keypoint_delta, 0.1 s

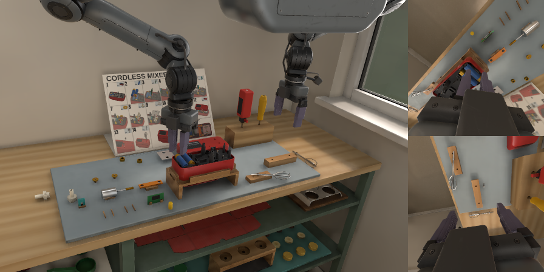R 321 441 1088, 0 100 0, -46 0 89, 94. L -40 479 884, 0 100 0, -90 0 44, 24. Base. Camera 642, 3 44 90, 100 -7 0

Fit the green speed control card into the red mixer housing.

R500500500500500500500500501 L492501490496500486504499514 B500500500
